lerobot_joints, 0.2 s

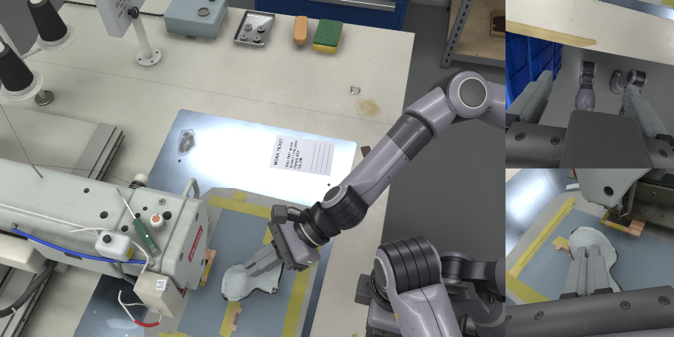R joints 109 -6 -115 62 -101 31 51, 624 137 82, 66 49 -57, 59 -80 0, 4. L joints 126 40 -96 98 120 -103 60, 399 195 173, 0 0 -100, 0 -100 0, 94. Torso joints 165. Camera 479 442 936, 20 -51 -84, -96 -28 -7
{"right_j1.pos": 109.3, "right_j2.pos": -6.1, "right_j3.pos": -114.8, "right_j4.pos": 61.9, "right_j5.pos": -100.8, "right_j6.pos": 30.7, "right_j7.pos": 50.6, "right_grip.pos": 4, "left_j1.pos": 126.1, "left_j2.pos": 40.1, "left_j3.pos": -95.7, "left_j4.pos": 98.2, "left_j5.pos": 120.1, "left_j6.pos": -103.3, "left_j7.pos": 60.3, "left_grip.pos": 100, "t1.pos": 165.5}

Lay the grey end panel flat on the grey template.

{"right_j1.pos": 108.2, "right_j2.pos": -7.4, "right_j3.pos": -114.7, "right_j4.pos": 60.1, "right_j5.pos": -101.1, "right_j6.pos": 30.1, "right_j7.pos": 50.7, "right_grip.pos": 6, "left_j1.pos": 126.1, "left_j2.pos": 40.1, "left_j3.pos": -95.7, "left_j4.pos": 98.2, "left_j5.pos": 120.1, "left_j6.pos": -103.3, "left_j7.pos": 60.3, "left_grip.pos": 100, "t1.pos": 165.5}
